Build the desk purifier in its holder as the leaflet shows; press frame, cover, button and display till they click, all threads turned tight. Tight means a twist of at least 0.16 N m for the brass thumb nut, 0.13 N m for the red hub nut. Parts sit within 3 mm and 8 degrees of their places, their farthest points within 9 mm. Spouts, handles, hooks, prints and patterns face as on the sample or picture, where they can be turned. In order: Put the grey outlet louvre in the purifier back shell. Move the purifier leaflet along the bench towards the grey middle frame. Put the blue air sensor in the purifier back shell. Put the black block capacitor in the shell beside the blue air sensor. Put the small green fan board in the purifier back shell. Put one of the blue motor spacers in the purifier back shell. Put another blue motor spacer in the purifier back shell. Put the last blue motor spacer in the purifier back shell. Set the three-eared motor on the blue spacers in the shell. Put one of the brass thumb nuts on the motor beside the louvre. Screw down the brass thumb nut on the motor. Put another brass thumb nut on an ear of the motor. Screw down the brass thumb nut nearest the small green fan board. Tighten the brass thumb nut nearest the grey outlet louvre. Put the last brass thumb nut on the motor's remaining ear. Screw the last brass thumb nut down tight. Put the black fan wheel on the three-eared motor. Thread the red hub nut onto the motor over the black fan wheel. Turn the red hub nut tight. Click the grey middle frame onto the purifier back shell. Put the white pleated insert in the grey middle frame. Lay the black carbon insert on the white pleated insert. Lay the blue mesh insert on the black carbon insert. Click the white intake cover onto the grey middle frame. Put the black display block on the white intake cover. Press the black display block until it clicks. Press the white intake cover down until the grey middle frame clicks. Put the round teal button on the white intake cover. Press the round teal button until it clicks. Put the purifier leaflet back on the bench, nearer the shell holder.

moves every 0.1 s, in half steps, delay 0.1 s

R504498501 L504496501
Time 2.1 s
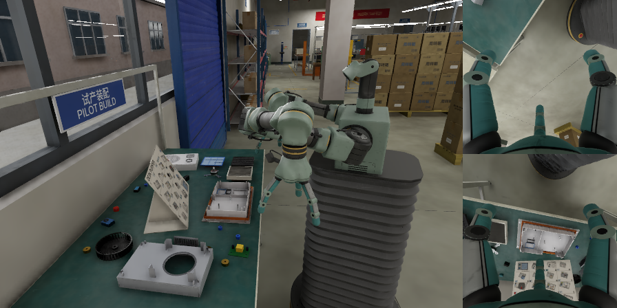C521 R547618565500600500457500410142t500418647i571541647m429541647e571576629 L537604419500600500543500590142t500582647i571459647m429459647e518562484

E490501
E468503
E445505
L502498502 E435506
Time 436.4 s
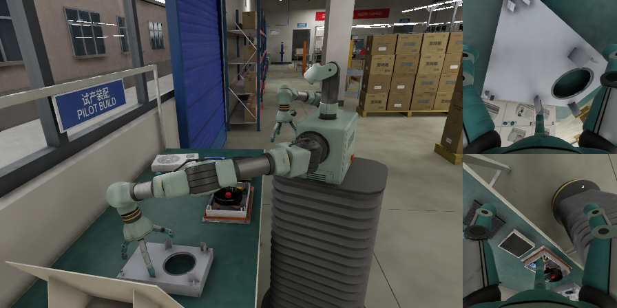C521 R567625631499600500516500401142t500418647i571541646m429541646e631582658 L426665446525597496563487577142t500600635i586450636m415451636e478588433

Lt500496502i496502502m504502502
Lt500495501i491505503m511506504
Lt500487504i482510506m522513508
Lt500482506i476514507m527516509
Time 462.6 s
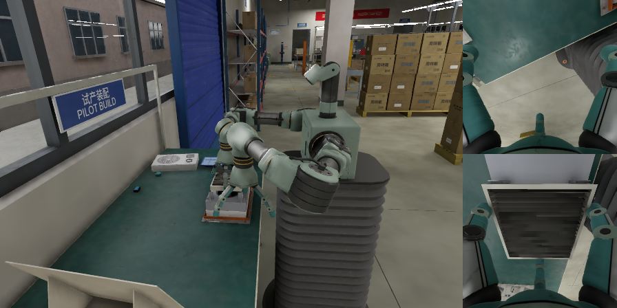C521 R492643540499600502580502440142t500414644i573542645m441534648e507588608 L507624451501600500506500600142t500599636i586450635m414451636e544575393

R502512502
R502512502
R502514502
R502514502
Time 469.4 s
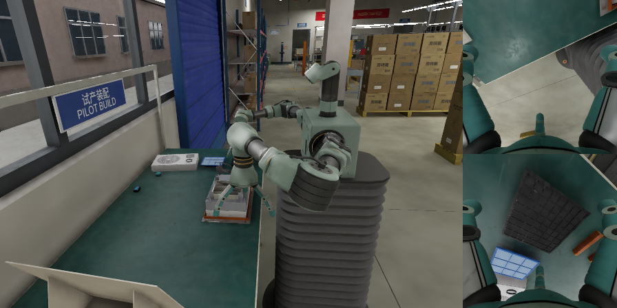C521 R512664667500600500488500401142t500403637i583548638m417548637e582595673 L507624452501600500506500600142t500599636i586450635m414451636e544575393

hold
R502516498
R504536498
R504552498
R504552498
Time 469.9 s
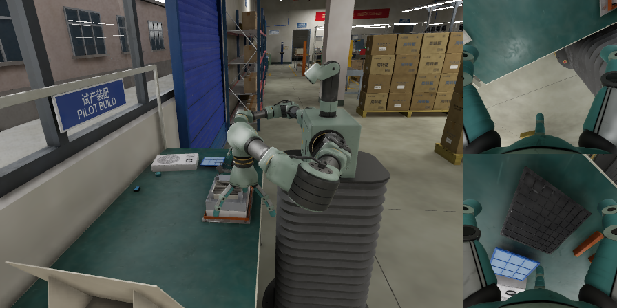C521 R512666667500600500488500401142t500403637i583548638m417548637e582596673 L507624452501600500506500600142t500599636i586450635m414451636e544575393

R504536500
hold
hold
Rt500504503i495498504m503498503
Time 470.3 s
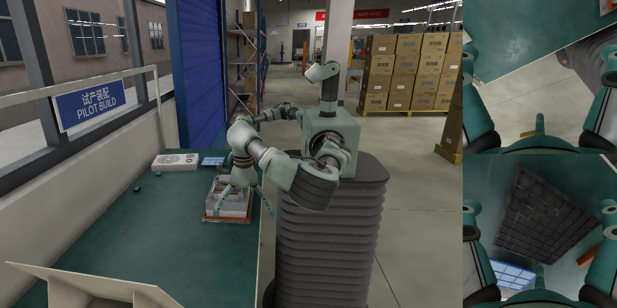C521 R512673667500600500488500401142t500403637i583548638m417548637e581598672 L507624452501600500506500600142t500599636i586450635m414451636e544575393

Rt500512508i488494508m510494508
Rt500512508i488493508m510494508
Rt500511506i488493505m511494506
Rt500508503i501500500m512493504
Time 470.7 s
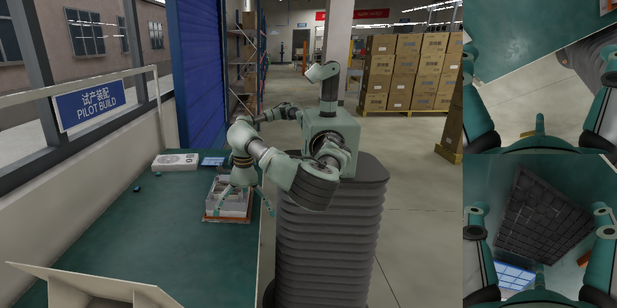C521 R512673667500600500488500401142t500413644i575544644m423544643e581598672 L507624452501600500506500600142t500599636i586450635m414451636e544575393

Rt500507501m501500500
Rt500505500i501502499
Rt500505500m497503499
Rt500504500
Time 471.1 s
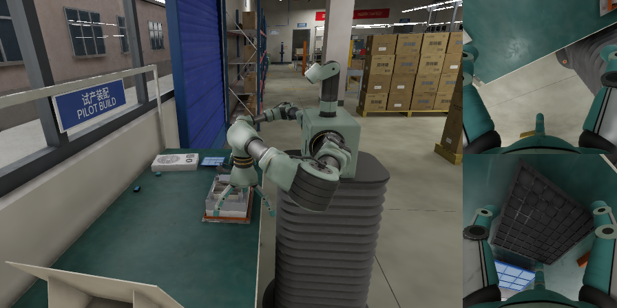C521 R512673667500600500488500401142t500423647i577544643m426542644e581598672 L507624452501600500506500600142t500599636i586450635m414451636e544575393

Rt500508500
Rt500499501i495498502m506497502
Rt500501502i490495504m511494504
Rt500504502i487493505m513493505
